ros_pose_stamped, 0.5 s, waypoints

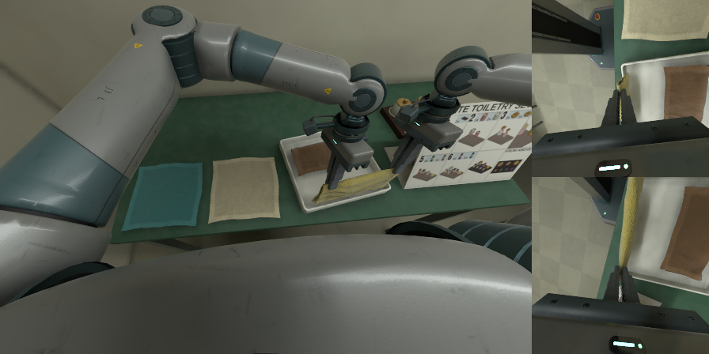R 337 -421 174, -26 -3 -97, 96 12 -26, 6. L 311 -219 174, -26 -3 -97, 96 13 -26, 5. Base. Head -7 63. Camera 117 -12 646, 45 -5 -89, -12 -99 0
right_pose: {position: {x: 0.3371, y: -0.4212, z: 0.1742}, orientation: {x: -0.657, y: -0.743, z: 0.097, w: 0.089}}
right_gripper: {position: 0.0063}
left_pose: {position: {x: 0.3110, y: -0.2193, z: 0.1744}, orientation: {x: -0.654, y: -0.745, z: 0.097, w: 0.087}}
left_gripper: {position: 0.0051}
base: {forward: 0.0000, left: 0.0000, turn_left: 0.000}
head: {pan: -0.121, tilt: 1.100}

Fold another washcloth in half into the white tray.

right_pose: {position: {x: 0.3545, y: -0.4186, z: 0.1354}, orientation: {x: -0.657, y: -0.743, z: 0.091, w: 0.085}}
right_gripper: {position: 0.0071}
left_pose: {position: {x: 0.3291, y: -0.2169, z: 0.1353}, orientation: {x: -0.653, y: -0.746, z: 0.095, w: 0.084}}
left_gripper: {position: 0.0040}
base: {forward: 0.0001, left: 0.0001, turn_left: 0.000}
